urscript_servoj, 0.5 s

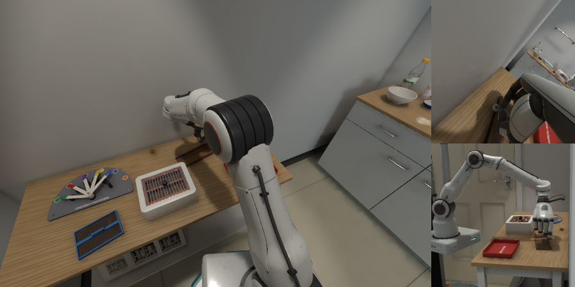R joints -27 33 88 -67 77 88, 685 150 36, 3 -4 -100, 48 -88 5, 0, tips 25 52 154, 26 79 157, 9 62 90, -14 58 80, -31 59 72. Torso joints 362. Base. Camera 24 153 671, 70 -4 -71, -6 -100 0
servoj([-0.4646, 0.5728, 1.5365, -1.1640, 1.3505, 1.5377])
rq_move(255)
set_thumb([0.025, 0.052, 0.154])
set_index([0.026, 0.079, 0.157])
set_middle([0.009, 0.062, 0.090])
set_ring([-0.014, 0.058, 0.080])
set_little([-0.031, 0.059, 0.072])
set_torso([0.362])
set_base([0.000, 0.000, 0.0000])

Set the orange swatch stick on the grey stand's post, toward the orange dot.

servoj([-0.5875, 0.3865, 1.6736, -1.1500, 1.2583, 1.4112])
set_thumb([0.026, 0.061, 0.150])
set_index([0.028, 0.071, 0.152])
set_middle([0.009, 0.064, 0.089])
set_ring([-0.015, 0.062, 0.079])
set_little([-0.030, 0.059, 0.072])
